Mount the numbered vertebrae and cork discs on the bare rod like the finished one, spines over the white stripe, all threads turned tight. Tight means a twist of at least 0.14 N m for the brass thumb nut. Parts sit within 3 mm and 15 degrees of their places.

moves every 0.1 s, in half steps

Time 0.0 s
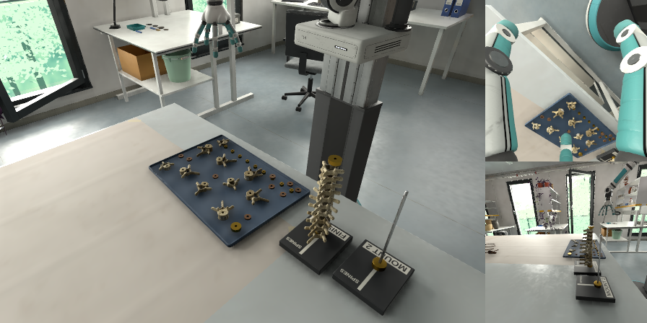C536 R477584559500600500555500417158t500410647i585472647m553573647r447573647l415472647e557459564

R501498502
B500503500
B501510500
B503520500
B504530500
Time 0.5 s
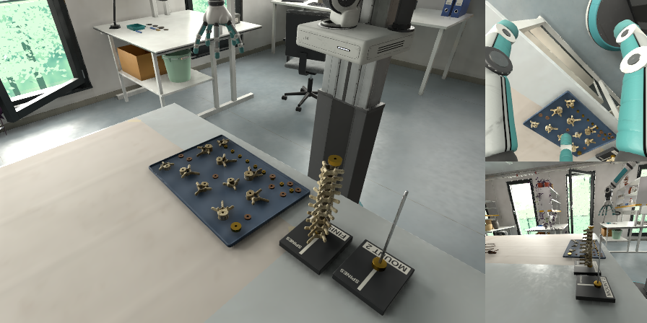C536 R479584554500600500555500417158t500410647i585472647m553573647r447573647l415472647e559459561

B505539500
R505498496 B506547500
B507554500
B508559500
B509563500
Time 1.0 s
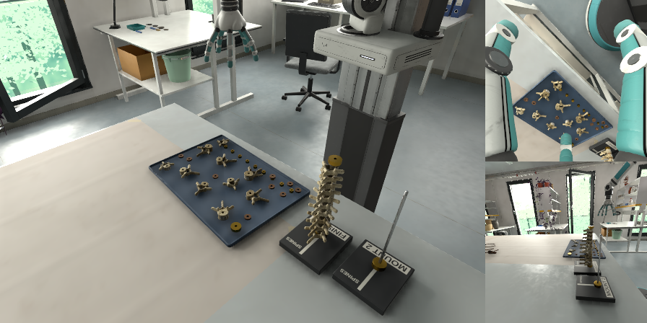C536 R492584528500600500555500417158t500410647i585472647m553573647r447573647l415472647e571459537

B509566500
B509568500
B509567499
B508565499
B508562500
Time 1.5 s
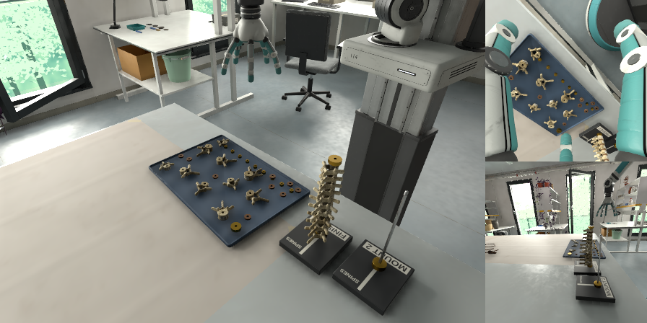C536 R507584498500600500555500416158t500410647i585472647m553573647r447573647l415472647e587459504

B507558500
B507551500
B506544500
B505536500
B503527500
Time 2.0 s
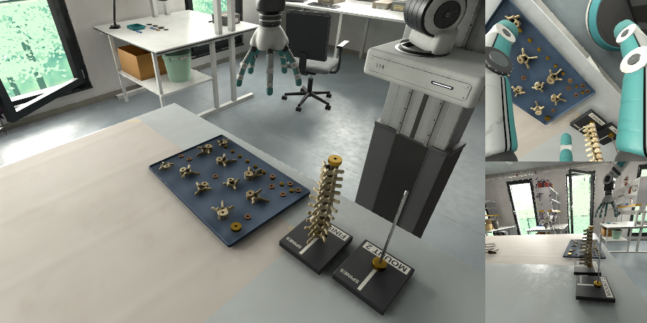C536 R519584472500600500555500416158t500410647i585472647m553573647r447573647l415472647e599459480

B502517500
hold
hold
hold
hold
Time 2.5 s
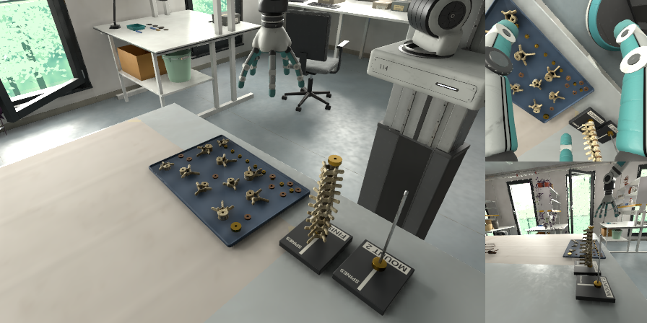C536 R520584471500600500555500416158t500410647i585472647m553573647r447573647l415472647e600459476

hold
hold
hold
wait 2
Ri501500499l499500499
Ri508498496l492498496
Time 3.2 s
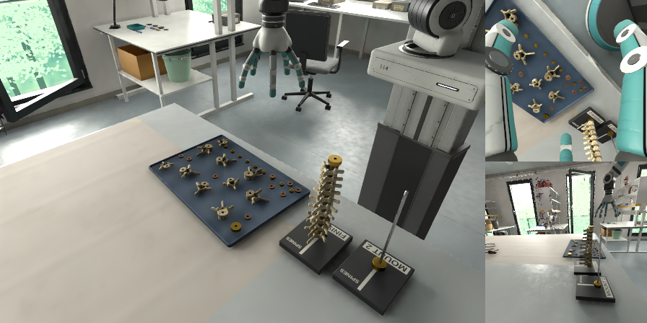C536 R520584470500600500555500416158t500410647i585472647m553573647r447573647l415472647e601459476

Ri516495491l484495491
Ri520493489l480493489
Ri518494488l482494488
Ri514495489l486495489
Ri506498494l494498494
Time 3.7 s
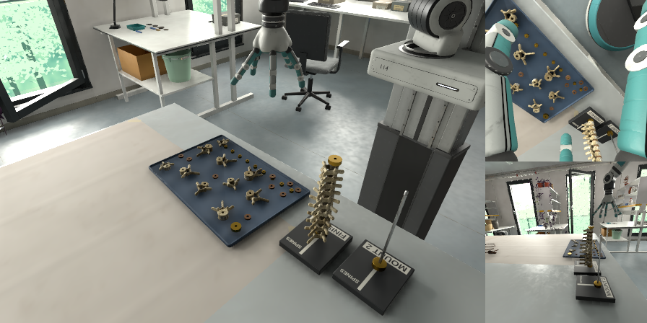C536 R520584470500600500555500416158t500410647i607465634m553573647r447573647l393465634e601459476

Ri503499498l497499498
hold
R500500500t500503500i505499495m498498500r502498500l495499495
R499506498t500507500i504499496m496495500r504495500l496499496
R498512494t500509500m494492500r506492500
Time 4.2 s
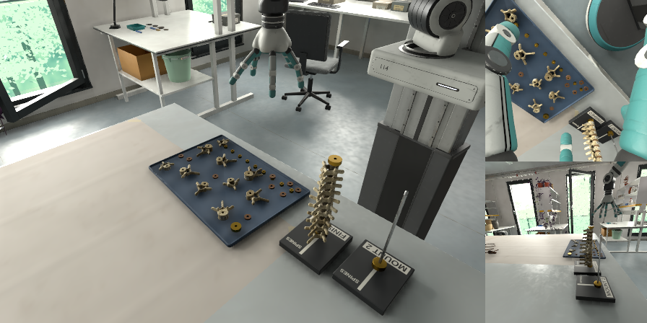C536 R520585470500600500555500416158t500413647i611464630m551570647r449570647l389464630e600460476

R496514493500502500500t500510500m494491500r506491500
R494516492t500509500m494491500r506491500
R494516492t500507500m494491500r506491500
R494518490500502500500t500506500m494491500r506491500
R494520490t500505500m494491500r506491500
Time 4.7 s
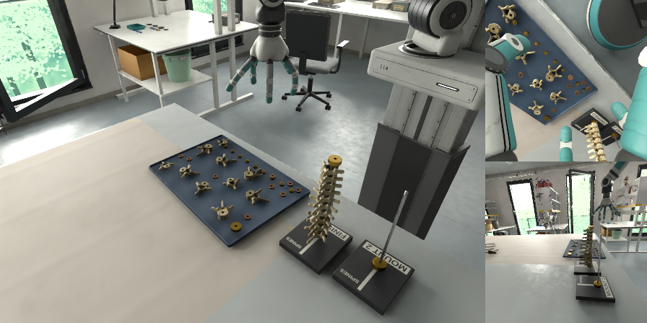C536 R518590467500600500554500416127t500427647i613464629m542557647r458557647l387464629e595462475

R493524488498502501500t500506500m493491500r507491500
R491526489498502501500t500507500m493491500r507491500
R490526488500502500500t500508500m493491500r507491500
R490528485500504500500t500508500m493491500r507491500
R489530483t500509500m493491500r507491500
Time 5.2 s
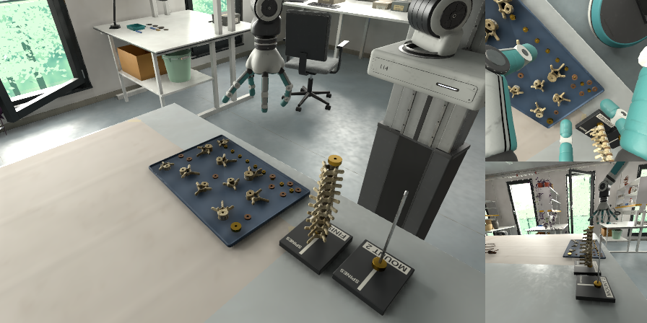C536 R515597463501600500552500414099t500437647i613464629m532544647r468544647l387464629e589465473

R490532485t500509500m493490500r507490500
R490532485500502500500t500508500m493490500r507490500
R489532483500504500500t500509500m493490500r507490500
R489534483t500510500m493490500r507490500
R490534485500502503500t500511500m496495500r504495500
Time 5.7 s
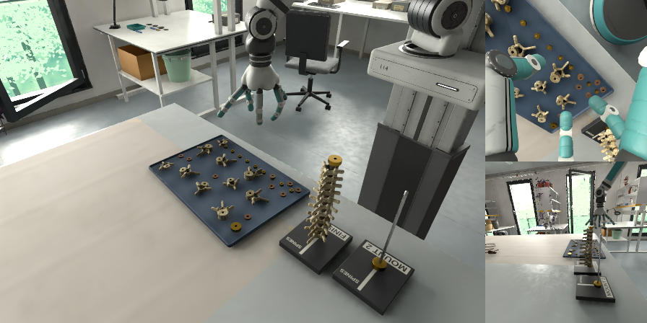C536 R512606459501600500550500413071t500449647i613464629m523532647r477532647l387464629e581470470

R488534486500504503500t500511499m497495499r503495499
R488534486t500511499
R490534485500502500500t500508500m499499500r501499500
R490534485500502500500t500505498i499500501m496495498r504495498l501500501
R490534485498502501500t500500501i500499500m499500500r501500500l500499500
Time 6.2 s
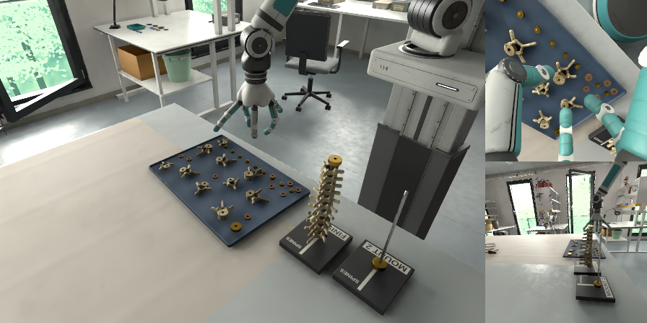C536 R508617454500600500547500412050t500465646i613464629m519526646r481526646l387464629e574477467

R491534486498504501500t500502500i500499500l500499500
R491534486t500503500i500500501m499498500r501498500l500500501
R490532488500502500500t500511496i495502504m495493497r505493497l505502504
R491530486500502500500t500502500i500501500m501501500r499501500l500501500
R493528488i501500499m502503501r498503501l499500499
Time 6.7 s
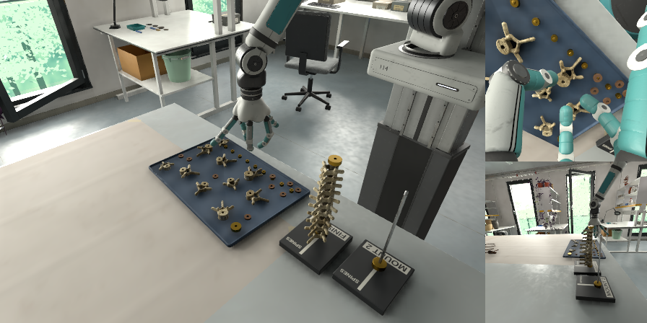C536 R505625451500600500545500411039t500471645i610464632m516522645r484522645l390464632e567484464

R494526490i504499496l496499496
R492522491498502501500
R494522492i504499496l496499496
R495520494500502500500i502499498l498499498
R496518493
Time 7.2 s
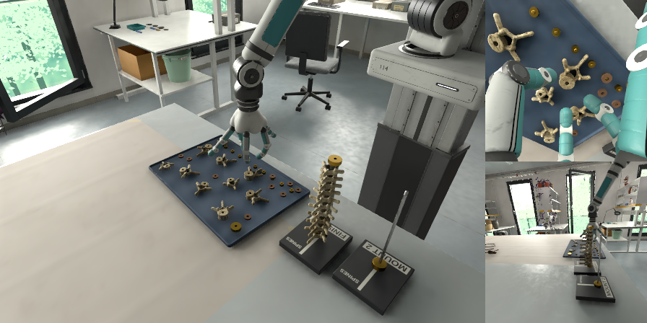C536 R503633448500600500544500410048t500468646i609465633m519526647r481526647l391465633e563489462

R496516493
R498514494i504499496l496499496
R496512495500502500500
R497510497
R499508498
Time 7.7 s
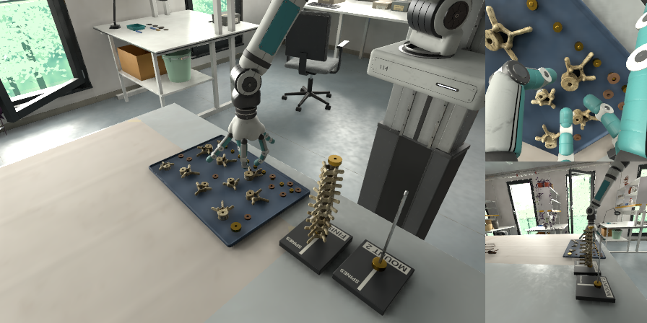C536 R502637446501600500543500410048t500468646i609465632m519526647r481526647l391465632e561493461

R499506498
hold
hold
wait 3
R503496503
hold
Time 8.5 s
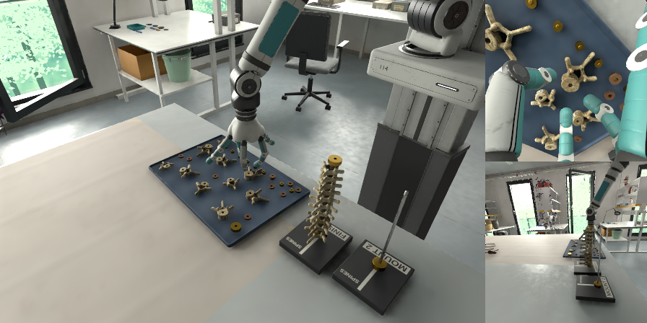C536 R501638446500600500543500410048t500468646i609465632m519526647r481526647l391465632e560493460

hold
hold
R507494489
R509492479
R508494485500500503500
R505498496
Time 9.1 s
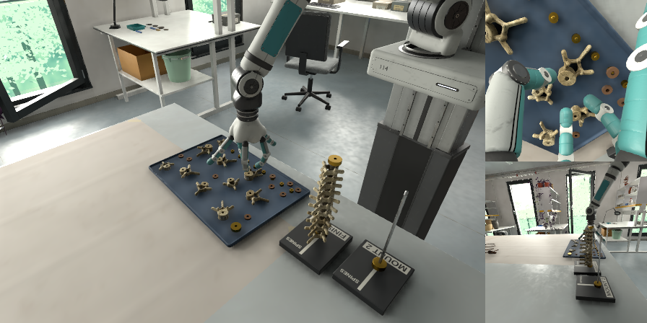C536 R502637443500600500543500410048t500468646i609465632m519526647r481526647l391465632e562492459

hold
hold
R501520502t500503500m498497500r502497500
R501540502t500502499i503499497m499498499r501498499l497499497
R501546502t500509497i501499499m495493497r505493497l499499499
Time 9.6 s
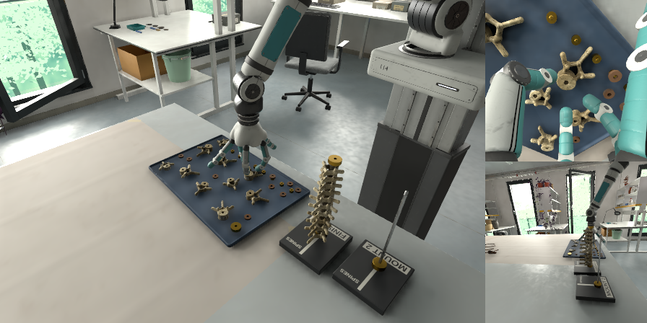C536 R502641443500600500543500410044t500470646i609465633m518524646r482524646l391465633e560495458

R501540502499500498500t500501500i504499497m499498500r501498500l496499497
R501532502t500503499i503499497m498498499r502498499l497499497
R501522502t500507498i500501500m496494498r504494498l500501500
R501512502t500498501i502499498m501501501r499501501l498499498
Rt500502499i499500501m498498499r502498499l501500501
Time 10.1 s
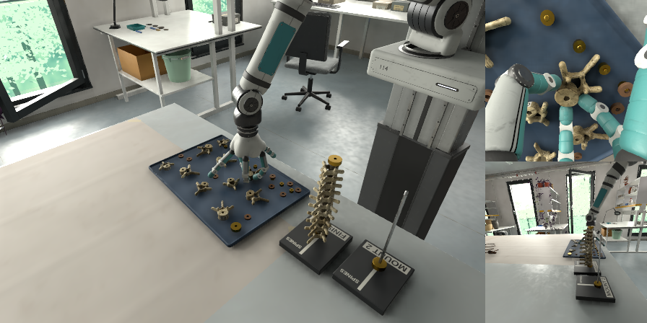C536 R502649443500600500543499410030t500477644i611464631m514519644r486519644l389464631e556501458

Rt500495502i502499498m503504502r497504502l498499498
Rt500499501m501501501r499501501
Rt500502502m499498502r501498502
Rt500506501m496494501r504494501
Rt500504500m497497500r503497500
Rt500505500m497496500r503496500
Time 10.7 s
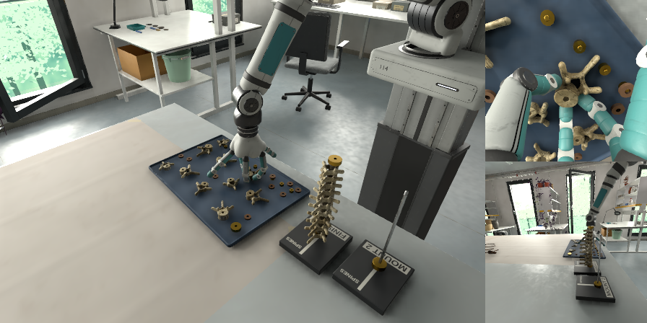C536 R502650443500600500543499410028t500478647i613463629m513518647r487517647l387463629e556501458

Rt500503499m498497499r502498499
Rt500508496i495501504m496493496r504494496l505501504
Rt500511493i494502505m493490493r506491494l506502505
Rt500512493i494502505r506491494l506502505
Ri494502505m493490494l506502505
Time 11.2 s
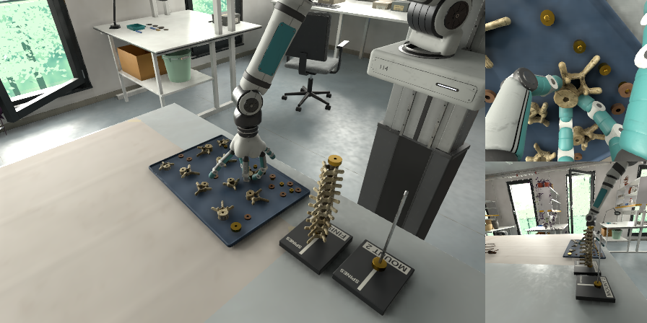C536 R502650443500600500543499410024t500479646i607465634m512517646r488515645l393465634e556501458

Rt500514493i494502505m493489494r507491495l506502505
Rt500515492i494502505m492488493r508491494l506502505
Ri494502504l506502504
R503496500i494502504r507490494l506502504
R501492502t500514493i494502504l506502504
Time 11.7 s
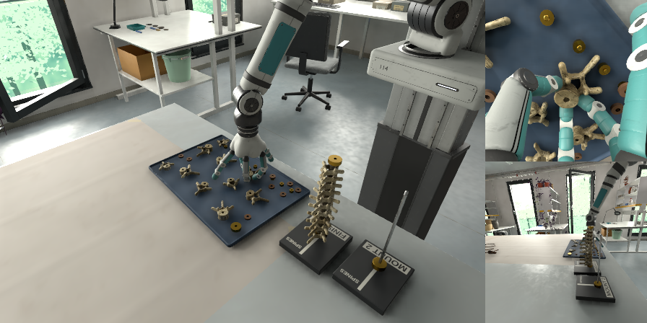C536 R502649443500600500543499410024t500480645i599468640m512517646r489516646l401468640e556501458

R503484500i493502504l507502504
R508470494
R514456486
R523442478500502500500i497501502m492488493r507491494l503501502
R529430473500508500500t500513493i497501502r507491495l503501502
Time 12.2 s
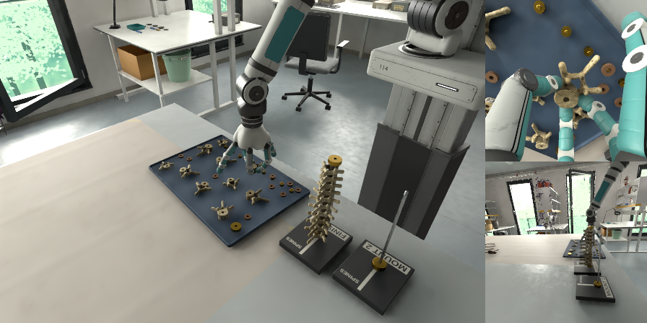C536 R506638439500600500541500409024t500480646i592470644m512517646r489516645l408470644e561494457

R537422463500524500500
R544418453500542500500t500514492i499500500r507491494l501500500
R550416448502556499500t500515492r508490494
R553418445502562499500t500517490m491486491r508488492
R553418445499564498500t500518490i499501500m490485491r509488492l501501500
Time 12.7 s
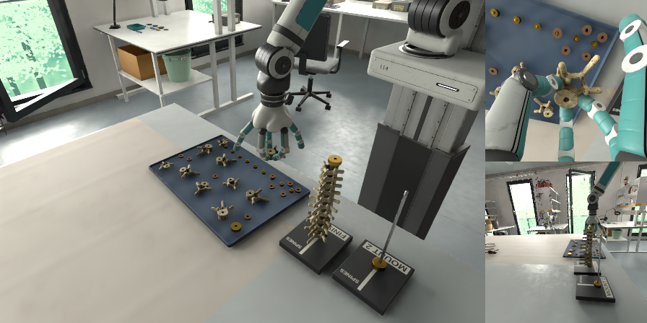C536 R517619427499600501503501400024t500480646i590470645m512517646r489516646l410470645e577478453

R552418446499566498500
R550418445499566498500
R550418445499566498500
R552418446499566498500
R552420446500566500500
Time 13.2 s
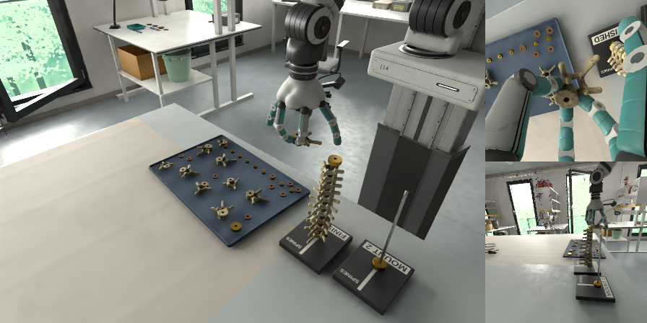C536 R532594409500600500439500420024t500480646i589471645m512517646r489516646l411471645e595466453

R552428443500566500500
R553440442499566498500
R556460440499568498500
R559480437499570498500
R561496436499568498500
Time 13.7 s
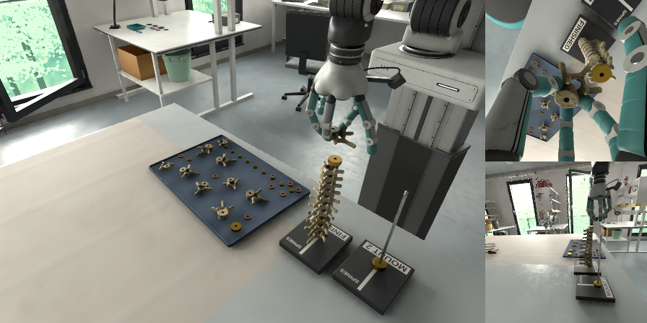C536 R548583392500600501404500472024t500480646i589471645m512517646r489516646l411471645e606462452

R561502436498568501500
R561504436498570501500
R562504437499568498500
R561504439499566498500
R555502441497562500500
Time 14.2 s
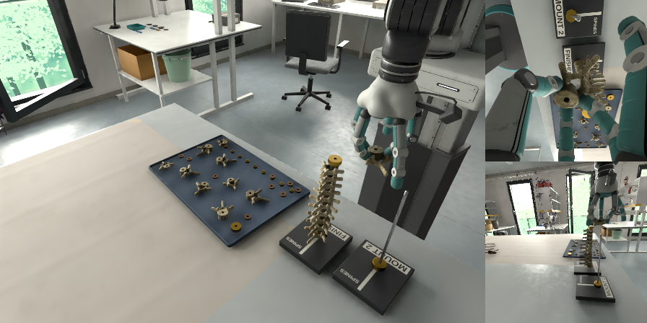C536 R564585374500600501406499534024t500480646i589471645m512517646r489516646l411471645e610463445

R548502449497554500500
R541502458499546498500
R532502470499536498500
R522500479500524500500
R511498491500512500500
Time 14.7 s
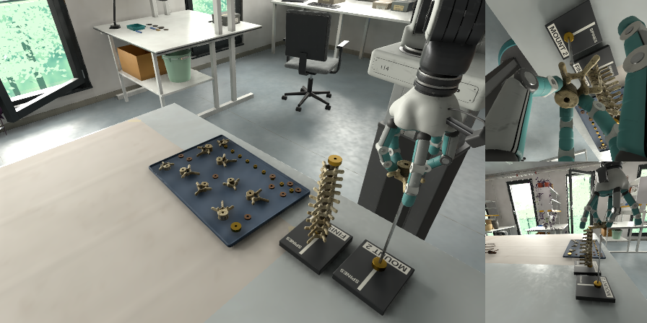C536 R573586364500600501422499563024t500480646i589471645m512517646r489516646l411471645e612465439

hold
R501498504
Rt500517490r508489493
hold
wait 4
R500496506
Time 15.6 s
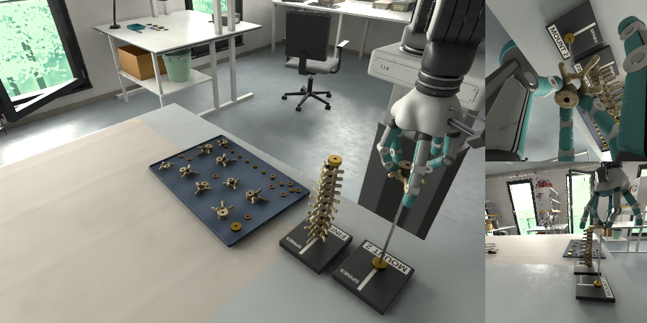C536 R573586364500600501423500564024t500480646i589471645m512517646r489516646l411471645e612465439

hold
hold
hold
R499506490498502501500
R499512477
R498514470
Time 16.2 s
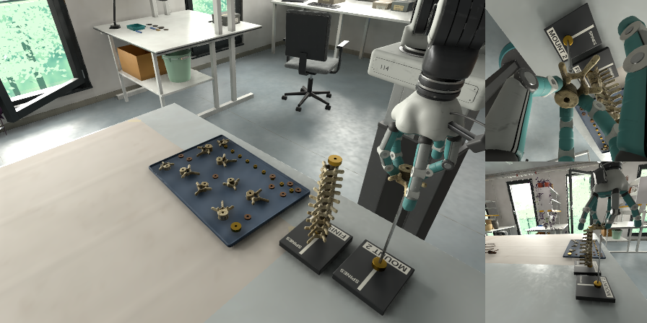C536 R573587362500600500424500565024t500480646i589471645m512517646r489516646l411471645e611467437

R498512473500502500500
R498512486499508498500
R499508498499514498500
R501506504500524500500
R501502504498532501500
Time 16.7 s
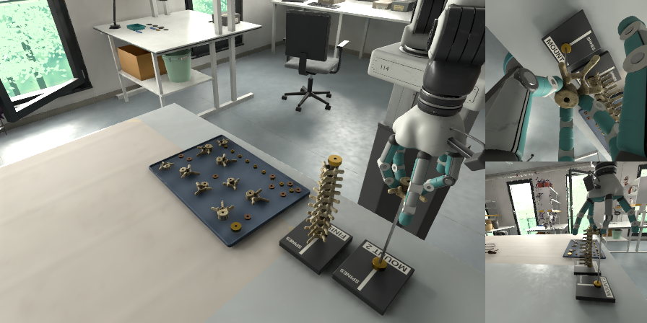C536 R572590357500600500431500573024t500480646i589471645m512517646r489516646l411471645e610469433

R503502503498536501500
R503504503500536500500
R500506503500534500500
R500506503500530500500
R501502504500518500500
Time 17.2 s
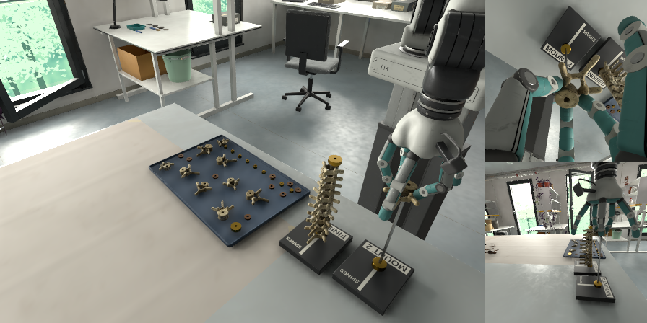C536 R572592357500600500456500590024t500480646i589471645m512517646r489516646l411471645e609470432

hold
hold
R501508504t501516491m491486491r507489494
R500520503t501514492m492487492r506491495
R500524503504500502500t501512493m493488493r505492496
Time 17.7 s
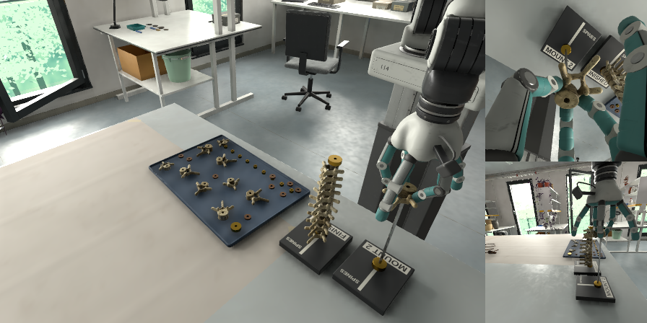C536 R573593357500600500460500592024t500480645i589471645m512517646r489516646l411471645e609471431

R501528502508500504500t501511494m493489494r505493496
R503528500518500509500t501511494r504494496
R503530500529500512500t501511495m494490495r504494497
R503534500534500516500t501511495m494491495r504495497
R501538502534500516500t501510495
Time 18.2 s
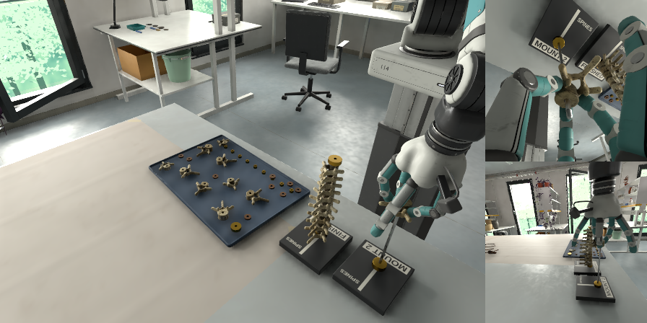C536 R573602357492598520461479590025t500480645i589471645m513517647r488516646l411471645e609479420

R500542503534500516500t501509496
R501548504534500516500t501507497m494489493r505493496
R500554506533500514500
R501558507529500512500t501506498m493487493
R499566508521500509500t501506498
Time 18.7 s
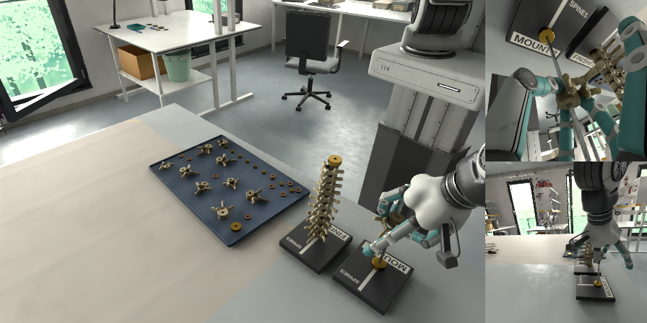C536 R573615356480586546466450579027t500481644i589471645m513519647r488518647l411471645e609498405

R499572508512500505500
R499574511507500502500t501505498m492487492r506491494
R499574511
R499574508
R499570508
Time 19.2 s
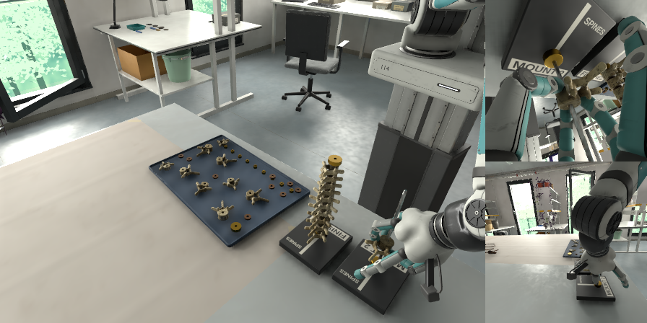C536 R573633357478583551467445577027t500481644i589471645m514519648r487519647l411471645e608513398

R499550508t501504499m491487492r507490494
R501526507
R501512507
hold
Rt501507498m491489493r507493496
